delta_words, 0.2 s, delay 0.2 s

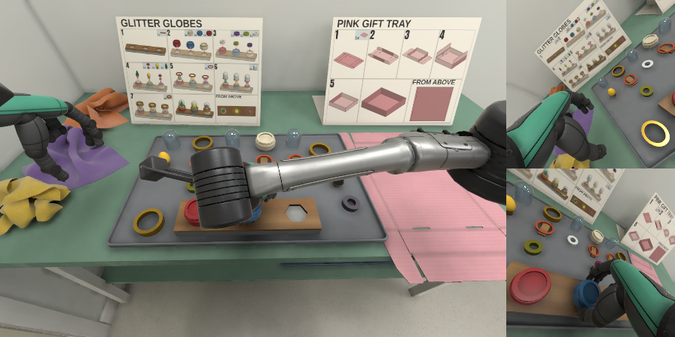R -11 355 228, 1 100 0, 30 -1 95, 48, tips 15 15 124, 24 78 125, 6 78 125, -10 42 56, -22 42 51. L -300 252 262, 0 100 0, -11 0 -99, 68, tips 15 -5 124, 24 -89 126, 6 -88 126, -10 -41 66, -22 -39 60. Base. Head 0 35. Camera 417, 0 74 68, 100 0 0

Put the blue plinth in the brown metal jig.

R right 1 down 12 near 1 tipright 1 close 15t501518497i499491499m500490498r500500500l500500500 L right 0 open 1t500500500i500500500m500500500r500500499l500500500 B500500500 E499500
